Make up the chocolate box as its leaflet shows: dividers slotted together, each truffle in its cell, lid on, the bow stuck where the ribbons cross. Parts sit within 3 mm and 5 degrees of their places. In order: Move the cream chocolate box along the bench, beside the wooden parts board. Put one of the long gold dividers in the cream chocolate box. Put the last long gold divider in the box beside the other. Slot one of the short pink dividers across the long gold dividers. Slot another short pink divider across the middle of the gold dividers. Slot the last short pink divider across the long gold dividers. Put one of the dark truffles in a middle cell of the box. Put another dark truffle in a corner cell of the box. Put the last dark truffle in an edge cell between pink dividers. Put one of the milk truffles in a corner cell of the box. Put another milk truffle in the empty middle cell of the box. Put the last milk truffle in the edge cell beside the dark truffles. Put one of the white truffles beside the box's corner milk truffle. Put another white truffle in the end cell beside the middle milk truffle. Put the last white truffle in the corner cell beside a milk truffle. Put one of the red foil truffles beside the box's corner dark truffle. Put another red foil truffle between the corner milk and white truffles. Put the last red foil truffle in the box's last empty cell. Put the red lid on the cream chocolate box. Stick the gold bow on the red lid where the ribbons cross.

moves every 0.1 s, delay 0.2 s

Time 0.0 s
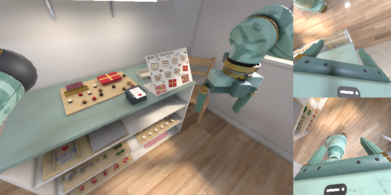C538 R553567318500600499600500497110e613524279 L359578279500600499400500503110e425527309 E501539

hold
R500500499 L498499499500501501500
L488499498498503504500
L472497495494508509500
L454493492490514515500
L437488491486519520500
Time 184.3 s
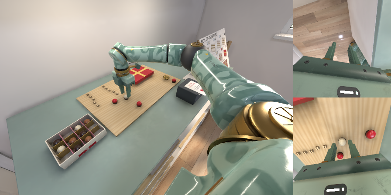C541 R470604372500600500576500436038e539541351 L366592251500600500595500532038e379553182 E454542

hold
hold
hold
R501500499500500500484
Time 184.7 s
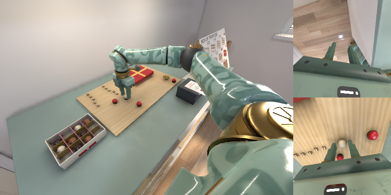C541 R470605372500600500576500436038e539542351 L366592251500600500595500532038e379553182 E454542

hold
R500499500
hold
R500494499
R501484499
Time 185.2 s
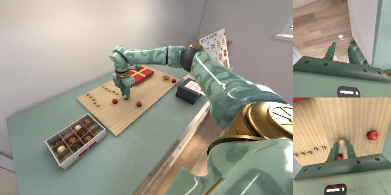C541 R470605372500600500577500436025e539542351 L366592251500600500595500532038e378553182 E454542

R498475493
R493469480
R486473465
R481483452
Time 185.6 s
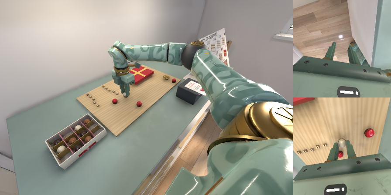C541 R469598370500600500576500436025e539537351 L366591251500600500595500532038e378553182 E454542

R478492444
R477497442
R477500442
R477501443
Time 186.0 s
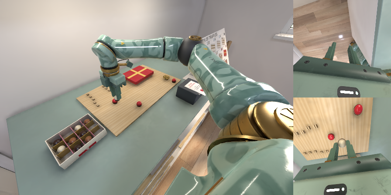C541 R460591349500600501576500435025e531535350 L366592251500600500595500532038e379553182 E454542

R479504447
R482509455
R487511468
R494512483
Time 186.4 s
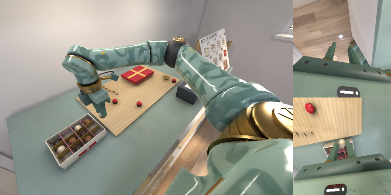C541 R450592325500600501576500435025e517537347 L366592251500600500595500532038e379553182 E454542

R498509494
R500504499
hold
hold
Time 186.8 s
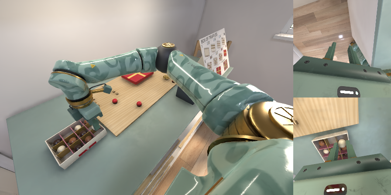C541 R447597319500600500576500436025e514540346 L366592251500600500595500532038e378553182 E454542

hold
hold
R501504500
R501508499500500499500
R500509499e499509499
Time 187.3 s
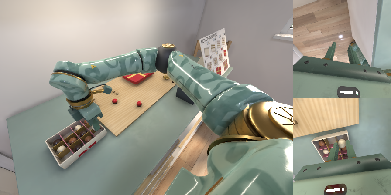C541 R447598319500600500576500436025e514540347 L366592251500600500595500532038e379553182 E454542

R500508500
R501506500
R501504500
hold
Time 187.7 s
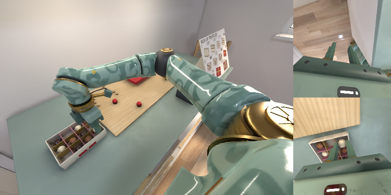C541 R447602319501600500576500436025e514544346 L366592252500600500595500532038e378553182 E454542

hold
hold
R500499499500500500513
hold
hold
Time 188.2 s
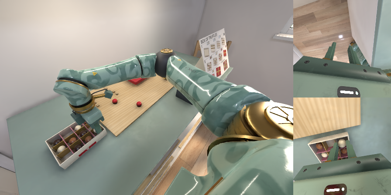C541 R447602319501600500576499436033e514544346 L366592252500600500595500532038e379553182 E454542

hold
R501496500
R501489501500501500500
R503485511500506500500
R506486527500514500500
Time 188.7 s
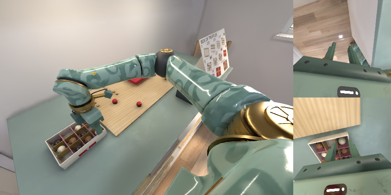C541 R447601319501600500576499435038e514543346 L366592252500600500595500532038e379553182 E454542

R508491542500521501500
R510495553500525501500
R511498558500527500500
R511499557500527500500
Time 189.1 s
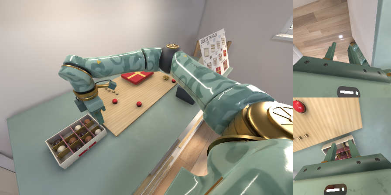C541 R450596333500600500558500419038e522541349 L366592252500600500595500532038e379553182 E454542

R510502553500526500500
R509504547501522500500
R507507534501516500500
R504509518501510500500
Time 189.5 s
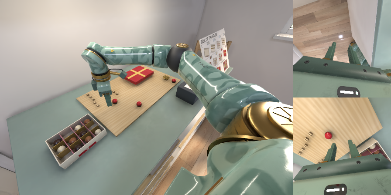C541 R455597357500600499522499402038e527541350 L366592252500600500595500532038e378553182 E454542

R501507507501505500500
hold
R500500500
hold
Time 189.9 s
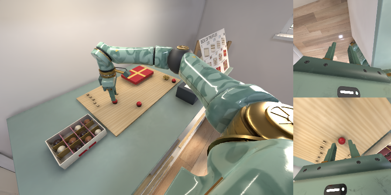C541 R456600365500600500509500400038e527543350 L366592251500600500595500532038e379553182 E454542

hold
hold
R500504499
R499509499500501501500
R499511499
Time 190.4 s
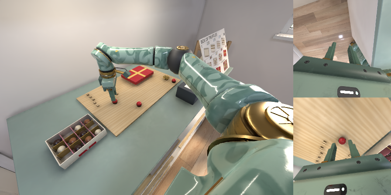C541 R456601365500600500509500400038e527543350 L366592252500600500595500532038e378553182 E454542

R499510500
R500507500
R501504499
hold
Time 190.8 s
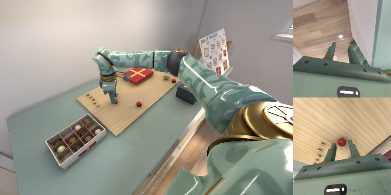C541 R456605365500600500508500400038e527546350 L366592252500600500595500532038e379553182 E454542

R500500500
hold
hold
R501499500500500500484
hold
